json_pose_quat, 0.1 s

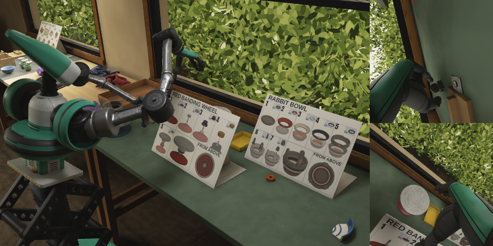R 581 -290 1152, 1 0 -100, 99 -12 1, 96, tips 15 -22 117, 21 117 119, 4 116 119, -13 117 115, -29 114 95. L 714 10 826, 64 51 -58, -63 78 1, 22, tips 16 -21 125, 14 -73 126, 7 -43 72, -10 -41 65, -21 -39 59. Base. Camera -593 -1348 1713, 65 61 -45, 66 -75 -6
{"right": {"position": [0.581, -0.290, 1.152], "rotation": [0.003, 0.747, 0.665, 0.003], "gripper": 0.096, "thumb": [0.015, -0.022, 0.117], "index": [0.021, 0.117, 0.119], "middle": [0.004, 0.116, 0.119], "ring": [-0.013, 0.117, 0.115], "little": [-0.029, 0.114, 0.095]}, "left": {"position": [0.714, 0.010, 0.826], "rotation": [0.433, -0.294, 0.838, 0.155], "gripper": 0.022, "thumb": [0.016, -0.021, 0.125], "index": [0.014, -0.073, 0.126], "middle": [0.007, -0.043, 0.072], "ring": [-0.010, -0.041, 0.065], "little": [-0.021, -0.039, 0.059]}, "base": [0.000, 0.000, 0.000]}

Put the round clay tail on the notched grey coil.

{"right": {"thumb": [0.015, -0.023, 0.117], "index": [0.021, 0.119, 0.116], "ring": [-0.013, 0.116, 0.116]}, "left": {"position": [0.714, 0.009, 0.855], "rotation": [0.430, -0.301, 0.837, 0.154], "thumb": [0.015, -0.021, 0.125], "index": [0.014, -0.072, 0.126], "middle": [0.006, -0.043, 0.073], "ring": [-0.010, -0.040, 0.066]}}
